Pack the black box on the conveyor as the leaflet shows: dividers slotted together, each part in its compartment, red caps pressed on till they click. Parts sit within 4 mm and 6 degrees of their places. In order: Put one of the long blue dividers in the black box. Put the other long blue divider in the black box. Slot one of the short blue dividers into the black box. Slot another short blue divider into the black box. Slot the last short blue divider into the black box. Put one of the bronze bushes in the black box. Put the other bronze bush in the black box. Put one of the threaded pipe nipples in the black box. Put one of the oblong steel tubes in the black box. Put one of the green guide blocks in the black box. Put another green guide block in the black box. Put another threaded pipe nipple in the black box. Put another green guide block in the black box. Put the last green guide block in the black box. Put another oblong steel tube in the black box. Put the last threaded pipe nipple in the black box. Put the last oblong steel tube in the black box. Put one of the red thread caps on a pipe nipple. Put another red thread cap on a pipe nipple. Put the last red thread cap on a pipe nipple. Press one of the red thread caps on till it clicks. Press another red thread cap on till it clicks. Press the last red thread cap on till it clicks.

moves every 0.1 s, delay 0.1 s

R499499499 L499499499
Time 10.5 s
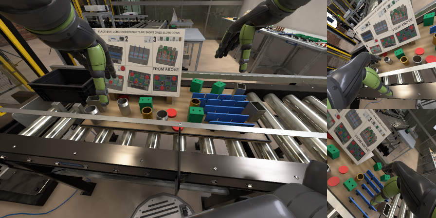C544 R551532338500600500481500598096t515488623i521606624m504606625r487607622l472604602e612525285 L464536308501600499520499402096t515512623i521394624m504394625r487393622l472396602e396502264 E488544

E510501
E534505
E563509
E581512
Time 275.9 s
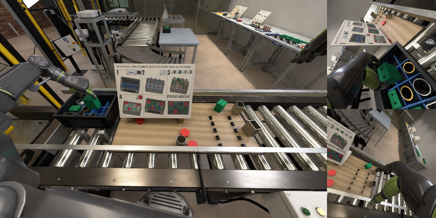C547 R588531310501600500519500598096t515488623i521606624m504606625r487607622l472604602e625524237 L394603369503598520400502505035t515487624i515420625m506455563r490458556l478458551e380556292 E510547

L501508499
hold
hold
hold
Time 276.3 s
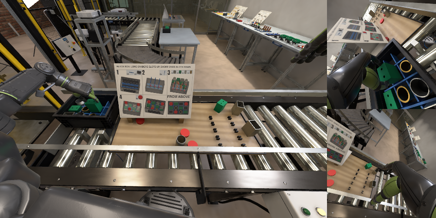C547 R588531310501600500519500598096t515488623i521606624m504606625r487607622l472604602e625524237 L394608369503598520400502505035t515487624i515420625m506455563r490458556l478458551e380558292 E510547

hold
L501500499
L501502499
L501507499501500500500
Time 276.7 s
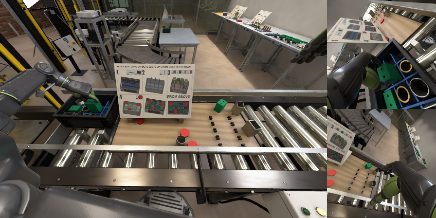C547 R588531310501600500519500598096t515488623i521606624m504606625r487607622l472604602e625524237 L394609369503598520400502505035t515487624i515420625m506455563r490458556l478458551e380558292 E510547

L500512499
L500520499
L501525499e503505503
L501524498
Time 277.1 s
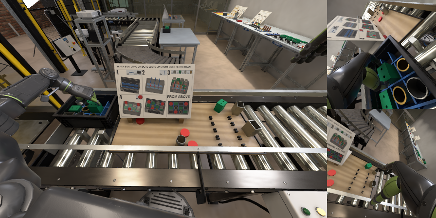C547 R588531310500600500519500598096t515488623i521606624m504606625r487607622l472604602e625523237 L394616369503598521400502505035t515487624i515420625m506455563r490458556l478458551e380560292 E510547

L500517498
L500509499
L501504499t501483498i502518498
Lt500494500i500506500
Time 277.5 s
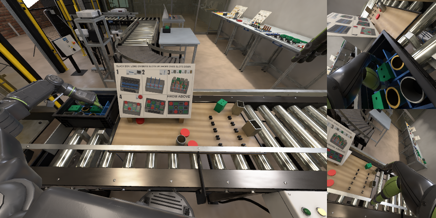C547 R588530310501600500519500598096t515488623i521606624m504606625r487607622l472604602e625523237 L394623369503598521400502505035t515487624i515420625m506455563r490458556l478458551e381562293 E510547

Lt500501500i500499500
Lt500503500i500497500
Lt500504500i500496500
Li500497500
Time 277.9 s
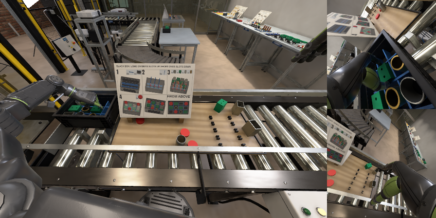C547 R588530310501600500519500598096t515488623i521606624m504606625r487607622l472604602e624523237 L394623369503598521400502505039t515490624i515417626m506455563r490458556l478458551e381562293 E510547

Lm500500501r500500501l500500501
Lm500501505r500500503l501502503
Lm500502507r500501503l500501502
Lm500501505l500501502
Lm500500503r500500502l500500502
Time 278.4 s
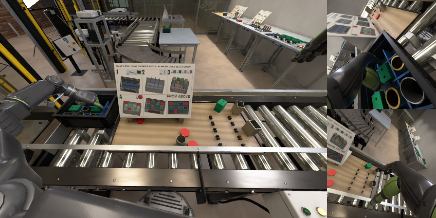C547 R588530310500600500519500598096t515488623i521606624m504606625r487607622l472604602e624523237 L394623369503598521400502505041t515492625i515415626m506456567r490458558l478459553e381562293 E510547

Lr500500502
hold
L500498499r500500502l501500501
L500491499t501500500r500501501
L501482499t501497500i500503500m500500505r500501505l501502505
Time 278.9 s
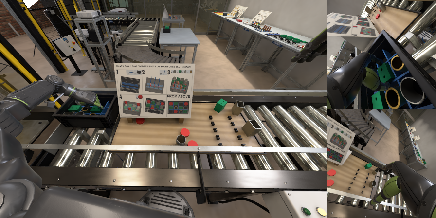C547 R588530310500600500519500598096t515488623i521606624m504606625r487607622l472604602e624523237 L394623369503598521400502505041t515492625i515415626m506456570r490459560l478459555e381562293 E510547

L502470497500499500500t500495500i500504500m500500504l501502504
L505462495500497501500t501487499i501512499m500500501r500500501l501501501
L510465489499492502500t500497500i500503500m500500501r500500501l500500501
L517475482498488503500t500502500i500498500r500500501
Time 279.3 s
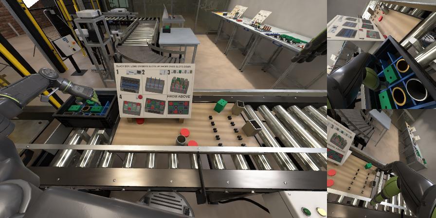C547 R588530310501600500519500598096t515488623i521606624m504606625r487607622l472604602e625523237 L395612368502598521400501503034t515487624i515420626m506456573r490460565l479461559e379558290 E510547

L522484477497485504500
L525489475497483505500
L527492473496482505500
L527492473496483504500i500499500
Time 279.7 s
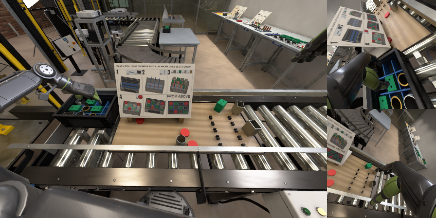C547 R588530310500600500519500598096t515488623i521606624m504606625r487607622l472604602e625523237 L402605360491598516402494482036t515488624i515418626m506456574r490460566l478461560e372555278 E510547

L526492474496483504500
L526492474495482504500
L526492473494482503500
L525492473494482503500
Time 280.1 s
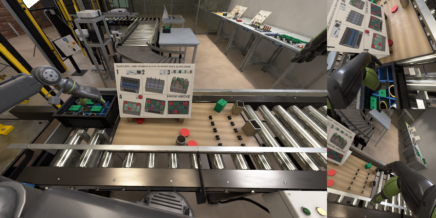C547 R588530310500600500519500598096t515488623i521606624m504606625r487607622l472604602e624523237 L413602348481598506410485458037t515489624i515418626m506456574r490460566l478461560e369553270 E510547

L524492475495482503500
L523493477495484503500
L517494482496488502500
L511496488497492501500
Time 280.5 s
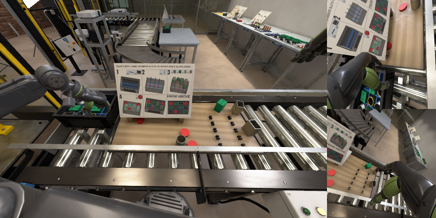C547 R588530310500600500519500598096t515488623i521606624m504606625r487607622l472604602e624523237 L422599337476597493425477438037t515489624i515418626m506456574r490460566l478461560e368553269 E510547

L505498494498496501500
hold
hold
L500498499
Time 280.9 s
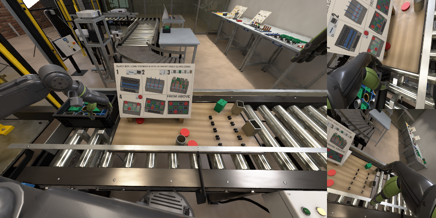C547 R588530310500600500519500598096t515488623i521606624m504606625r487607622l472604602e624523237 L425598334474596488430473434037t515489624i515418626m506456574r490460566l478461560e369553271 E510547

B500499499
B502493495
B505482487
B508469478
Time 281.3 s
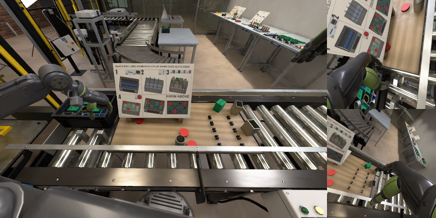C547 R588530310501600500519500598096t515488623i521606624m504606625r487607622l472604602e625523238 L426598334475596488430474434037t515489624i515418626m506456574r490460566l478461560e369553270 E510547

B511457469
B513448463
B514443459
B514442458
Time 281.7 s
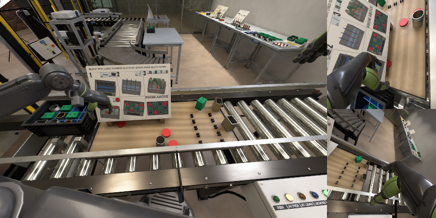C547 R589531310500600500519500598096t515488623i521606624m504606625r487607622l472604602e622524238 L426598334475596488430473434037t515489624i515418626m506456574r490460566l478461560e366553269 E510547

B514443459
B513448463
B511455468
B509466475
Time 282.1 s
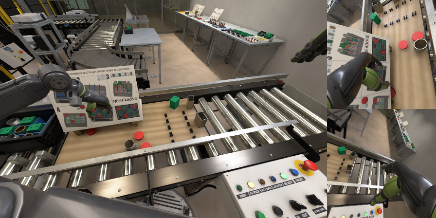C547 R587531310500600500519500598096t515488623i521606624m504606625r487607622l472604602e621523238 L425598334474596488430473434037t515489624i515418626m506456574r490460566l478461560e364553268 E510547

B506478484
B503491493
hold
hold
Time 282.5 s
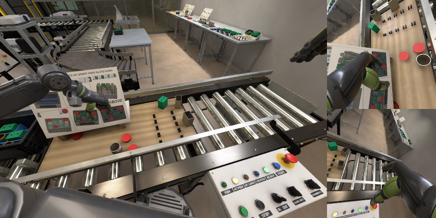C547 R586531310500600500519500598096t515488623i521606624m504606625r487607622l472604602e622523237 L424598334474596488430473434037t515489624i515417626m506456574r490460566l478461560e366553270 E510547

hold
hold
hold
hold
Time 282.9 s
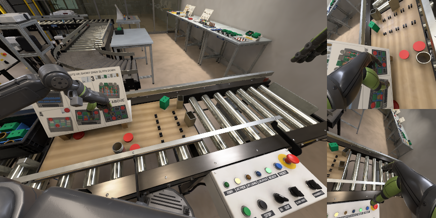C547 R588530310501600500519500598096t515488623i521606624m504606625r487607622l472604602e625523237 L425598334475596488430474434037t515489624i515417626m506456574r490460566l478461560e369553271 E510547

hold
hold
hold
L505499500500497500500
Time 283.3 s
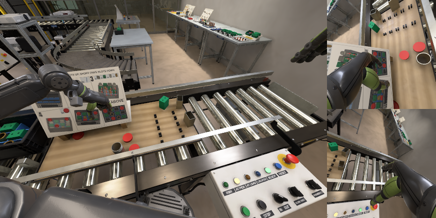C547 R588530310500600500519500598096t515488623i521606624m504606625r487607622l472604602e624523237 L425598334475596488430473434037t515489624i515417626m506456574r490460566l478461560e369553271 E510547

L513499501499494499500
L523499502499490499500
L531499503498485499500
L536499504498482498500
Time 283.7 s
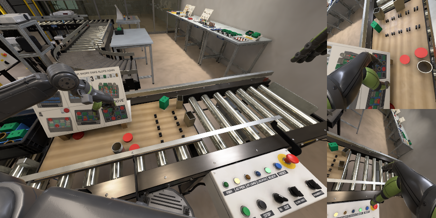C547 R588530310500600500519500598096t515488623i521606624m504606625r487607622l472604602e624523237 L432598335477596484438473426037t515489624i515417626m506456574r490460566l478461560e370553275 E510547

L537499504498482498500
L538499504498481498500
L538498504498481498500
L538498504498481497500
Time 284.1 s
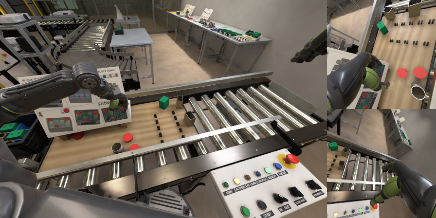C547 R588530310501600500519500598096t515488623i521606624m504606625r487607622l472604602e624523237 L448598336486596475460472413037t515489624i515417626m506456574r490460566l478461560e377554289 E510547

L537499504499481497500e525498531
L537500503499481497500e528498530
L537499503499481498500e530498530
L535500505499481497500
